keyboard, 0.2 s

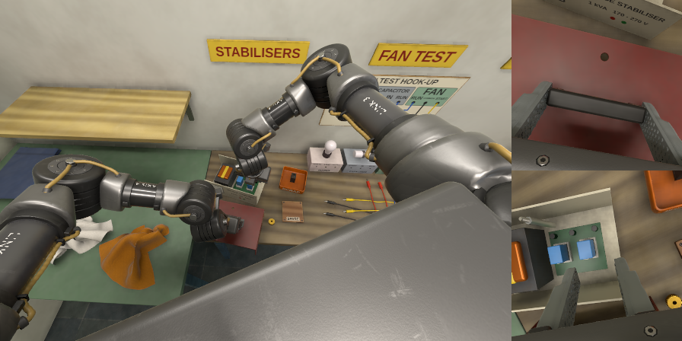R -5 648 396, 3 95 31, 96 6 -28, 37. L -97 685 248, 9 91 41, 98 0 -22, 90. Base. Head -22 57. Camera 792, 0 83 55, 100 0 0

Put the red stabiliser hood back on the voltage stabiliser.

R> d25 f2 s36 k2 q4 j5 L> x10
